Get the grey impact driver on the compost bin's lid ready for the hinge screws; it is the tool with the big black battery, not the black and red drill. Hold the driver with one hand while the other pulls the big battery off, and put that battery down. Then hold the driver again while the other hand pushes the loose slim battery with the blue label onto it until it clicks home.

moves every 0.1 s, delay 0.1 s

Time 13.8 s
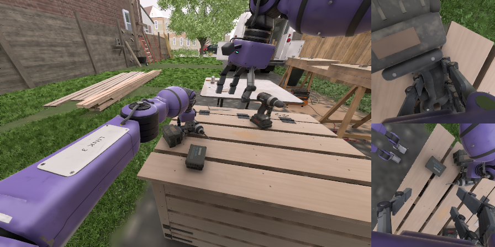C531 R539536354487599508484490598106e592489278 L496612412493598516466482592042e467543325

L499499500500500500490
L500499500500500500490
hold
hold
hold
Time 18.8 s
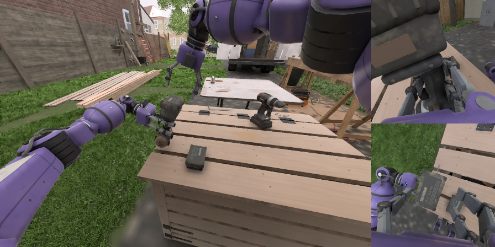C531 R493536384468593521594534491106e549491296 L480582379590536474470507405039e408559312

hold
R501498498 L499494498
hold
R500498497
hold
L500496499502500500500
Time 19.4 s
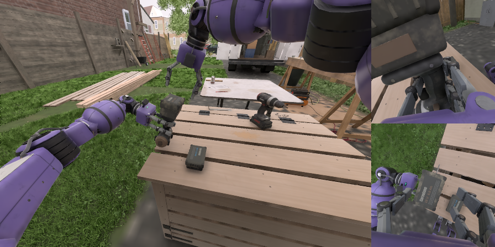C531 R493536384468593521594534491106e549491295 L480581379590536474470507405039e407559312

R500499499
R497499501498502498500
R494499502497505497500
R489504503496506495500
R487510502496506495500
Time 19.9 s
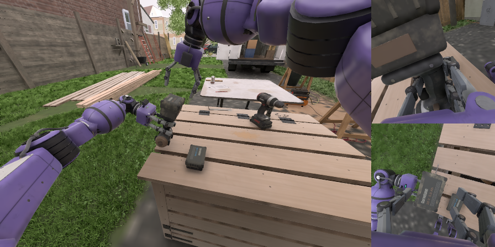C531 R491536385474595518594529484106e540494297 L480581379590536474470507405039e407559312

R487520501497504497500
R491526500499502498500
R493528499
R492526498 L500496499501501500500
R493523498 L499496499
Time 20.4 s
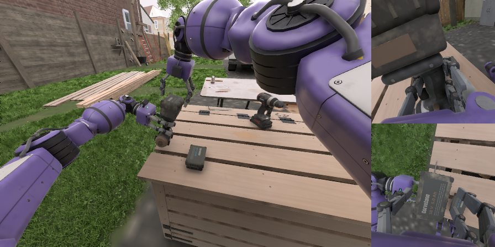C531 R486549385478596516594526479106e535499299 L480581379590536474470507405039e407559312

R495518499500500500460
R497511499500500501460
R498505498500500501460 L499495499502500500500
hold
L499496499
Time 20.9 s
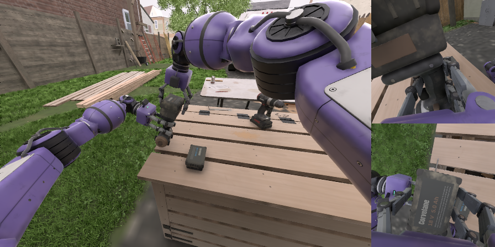C531 R484556385477596516594526479103e537502300 L480581379590536474469508405039e407559312

R500499499501500500460
R500499499501500500460
R500499499500500500490 L500495499
R500498499500500500490
R500499499500500500490
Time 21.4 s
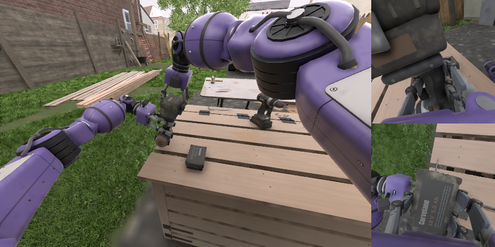C531 R484556385477596516594526479081e537502300 L480581379590536474469508405039e407559312

hold
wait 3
R500497498
R501495498
R502490498
R503486499
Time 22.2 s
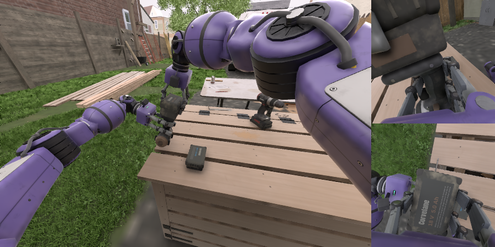C531 R484556385477596516594526479081e537501300 L480581379590536474469508405039e407559312

R504482499
R505480499
R506477499
R507474500
R508471500
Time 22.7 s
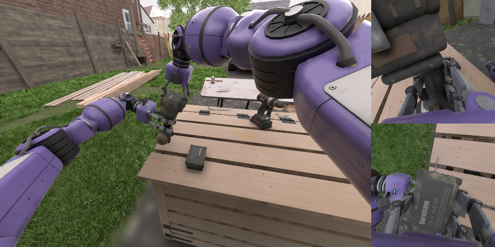C531 R485552385477596515595525480081e536501300 L481578379590536474468510406039e407558312

R509470501502501500500 L495512498
R508472501
R501489497
R500493498
hold
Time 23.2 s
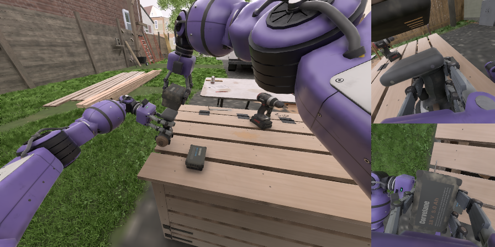C531 R487543385477596516594526479081e535499299 L480581379590535474469508405038e407559312

hold
hold
hold
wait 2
R506499497501497499500
R513501495501493498500
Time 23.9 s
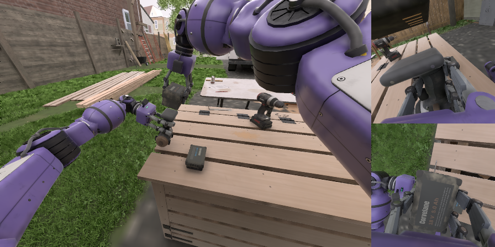C531 R487543385477596516595526480081e536498299 L480581379590535474469508405037e407559312

R526505493502487497500
R537509491502482496500
R546515489503477494500
R549520487503475493500
R548526486502476494500e543502493
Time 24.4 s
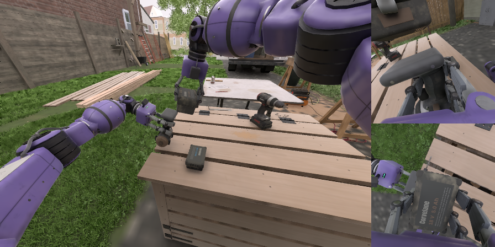C531 R505550381481597515598517513081e557495296 L480581379590535474469508405037e407559312

R546529487501477494500e537506493 Le498497501
R544531487501477494500e535509494
R543531488501478495500e534511494
R544534487501478495500e532513495
R544533488501478495500e531514493
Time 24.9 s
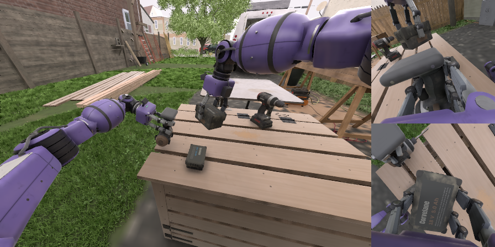C531 R530568375486598510584506554081e578499293 L480580379590535474469508405037e407558312

R543533487501478495500e528513493
R542533487500478495500
R540532488500480496500
R537532489500482496500
R529532492500485497500
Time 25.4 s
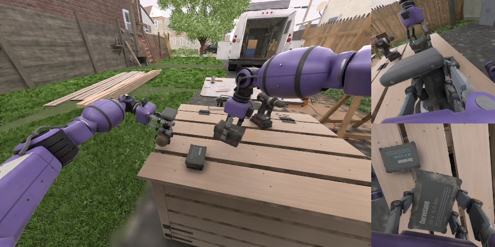C531 R551586370491599507558500582081e590507289 L480580379590535474469508405037e407558312

R519530494500490498500
R510527496500495499500
R503522498
R500516499e497507505
R499511499e496502504
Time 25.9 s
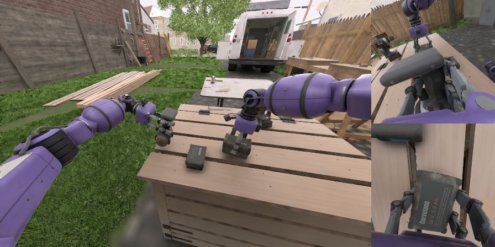C531 R560603367492600506543498590081e595515289 L480580379590536474469508405037e407558312

R500505499e498501502
R500501499
hold
R500498498500500500500
hold
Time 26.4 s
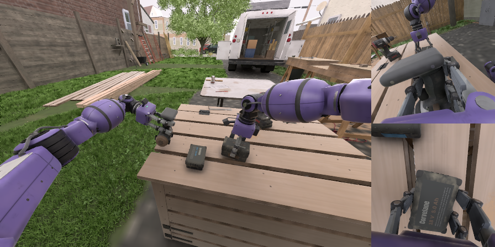C531 R560607367493600506543498590081e594516290 L480580379590536474469508405037e407558312

hold
R500500499500500500525
hold
hold
hold
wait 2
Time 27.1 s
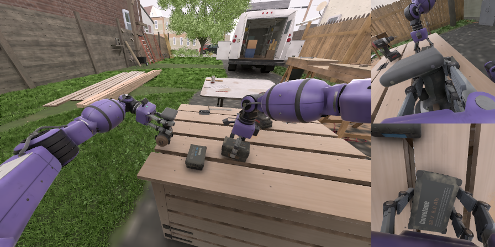C531 R560607367493600506543498590106e594516290 L480580379590535474469508405037e407558312

R501499499
R501495499
R500490499
R499480500
R499472499500499500500
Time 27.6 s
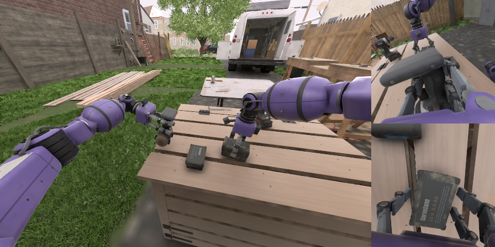C531 R560602367493600506543498590106e594514289 L480580379590535474469508405037e407558312

R495469498500494500500
R488471497500488499500
R478480495499478498500
R468488493498468498500
R461496491498460498500e481501513
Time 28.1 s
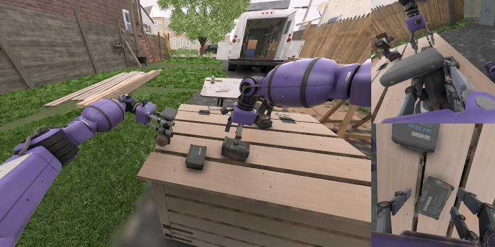C531 R553590366493600503519498598106e593510289 L480580379590536474469508405037e407558312

R458499491498456499500e479502513
R457500490497455500500e477505514
R457501490497454501500e476507514
R456501490497454502500e474507514
R457500491498456502500
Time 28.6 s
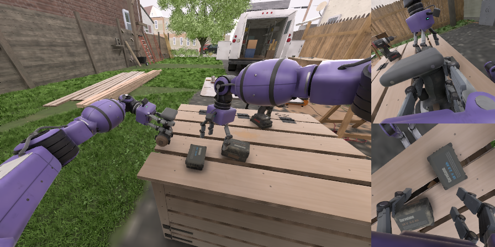C531 R527590360495600492432502573106e578512297 L480580379590536474469508405037e407558312

R461500492498460503500
R467501492498465503500
R477501494498475502500
R486500496499485501500
R494499498500494501500
